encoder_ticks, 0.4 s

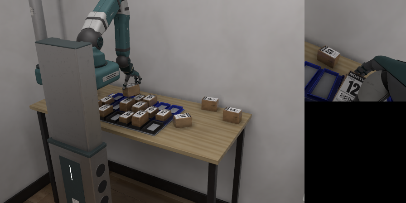R joints -11 52 132 -43 28, 480 109 152, 4 29 -95, 98 -20 -2, 92, tips 15 -7 125, 21 100 126, 4 100 125. Torso joints 862. Base. Camera -978 -1006 851, 76 50 -40, 54 -84 -3
1927,2640,3549,1559,2367,92,15,-7,125,21,100,126,4,100,125,862,0,0,2048

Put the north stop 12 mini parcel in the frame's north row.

1788,2691,3371,1681,2395,77,17,9,128,21,88,128,4,94,126,862,0,0,2048
